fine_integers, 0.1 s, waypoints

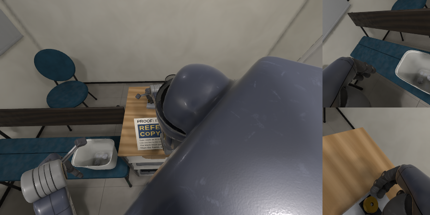R 418 -557 39, 0 -1 -100, 76 -66 1, 36, tips 15 22 124, 23 72 125, 6 72 125, -10 40 66, -21 39 60. L 429 3 229, 0 0 -100, -100 0 0, 96, tips 15 12 123, 21 -106 124, 4 -106 125, -13 -107 122, -28 -104 102. Base. Head -62 54. Camera 67 -67 772, 27 -52 -81, -88 -47 0
41842,-55706,3863,28504,13004,-39,3565,1493,2163,12443,2333,7221,12509,640,7235,12530,-991,3995,6603,-2148,3866,5986,42878,313,22944,-22217,22212,45,9600,1502,1198,12309,2112,-10566,12423,401,-10620,12530,-1256,-10690,12154,-2816,-10436,10223,0,0,0,-10832,9431

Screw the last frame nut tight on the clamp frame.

41970,-55650,3725,28376,12949,-21,2967,1493,2662,12443,2333,6820,12509,640,6734,12530,-995,3989,6593,-2125,3862,5992,42923,365,22923,-22218,22214,21,9600,1502,1197,12309,2112,-10565,12424,401,-10619,12530,-1256,-10690,12154,-2816,-10435,10223,0,41,7,-10812,9423
